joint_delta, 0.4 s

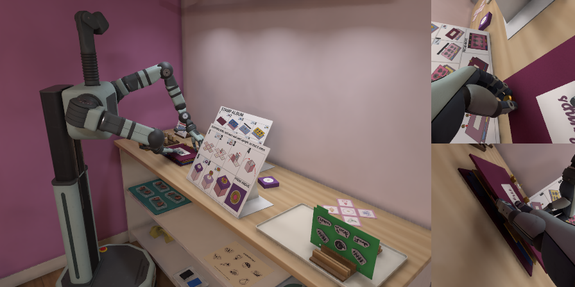R joints 67 -4 69 96 22 56 -72, 345 201 2, 14 14 -98, 66 72 20, 41, tips 58 74 73, 29 123 78, 4 132 82, -20 125 78. L joints 117 14 -16 101 -37 8 -51, 506 258 49, -1 1 -100, -82 57 1, 10, tips 12 -29 106, 18 -51 105, 3 -52 106, -8 -34 56. Torso joints 776. Base. Camera 556 -1409 690, 3 94 -34, 100 -3 0

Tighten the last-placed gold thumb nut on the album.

R492500511491524492504485t499500500i500500500m502489513r500500500 L476511484436437407421490t498483494i500504499m501509496r500500500 B500500500
